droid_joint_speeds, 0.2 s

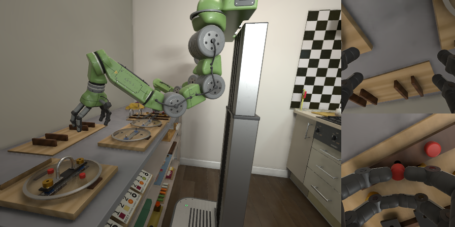R joints 38 18 33 55 49 -133 -149, 487 -509 34, 0 0 -100, -94 33 0, 11, tips 19 -13 130, 18 14 131, -18 5 130, -18 -5 130. L joints 26 -10 62 74 74 -145 -73, 518 335 151, 32 -13 -94, 39 92 0, 96, tips 18 56 146, 18 -56 146, -18 -55 147, -18 56 147. Torso joints 713. Base. Camera 71 898 344, 20 -96 -22, -98 -21 3

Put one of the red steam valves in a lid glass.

[-0.20, -0.54, 0.64, 0.21, 0.40, -0.57, 0.61, 1.00, 0.000, 0.000, 0.000, 0.000, 0.000, 0.000, 0.000, 0.000, 0.000, 0.000, 0.000, 0.000, 0.00, 0.00, 0.00, 0.00, 0.00, 0.00, 0.00, 0.24, 0.000, 0.000, 0.000, 0.000, 0.000, 0.000, 0.000, 0.000, 0.000, 0.000, 0.000, 0.000, 0.000, 0.000, 0.000, 0.00]
